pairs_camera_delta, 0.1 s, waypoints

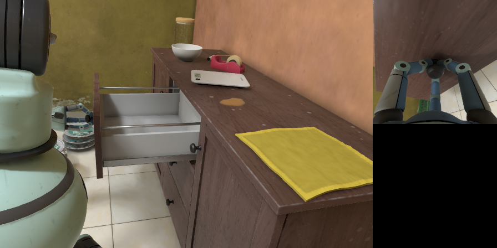R -358 -20 1080, 91 -1 42, -17 91 38, 9, tips 0 -14 143, 8 8 144, -10 8 145. Camera 1115, 9 -90 -43

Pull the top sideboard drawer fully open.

position x=-2 y=+1 z=+0 rotation rx=+0.1 ry=-1.1 rz=-0.2 grip=+10 thumb thumb_x=+0 thumb_y=+23 thumb_z=-13 index index_x=-26 index_y=-18 index_z=-23 middle middle_x=+28 middle_y=-20 middle_z=-26
